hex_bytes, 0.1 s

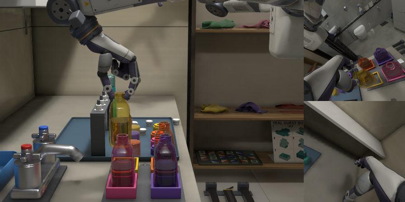R -28 -16 1771, 0 100 0, -99 0 17, 96, tips 15 -12 123, 21 106 124, 4 106 125, -13 107 122, -28 104 102. L -71 188 1039, 2 100 1, -99 2 -16, 15, tips 15 -31 124, 24 -62 125, 6 -59 125, -10 -43 56, -21 -42 51. Base. Camera 377, 0 19 98, 100 0 0

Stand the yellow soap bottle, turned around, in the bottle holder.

8008008008008008000008008008008008008008008008008008008008008008008157F586B8067FC842FF4800800800800800800800800800800800800800800800800800800
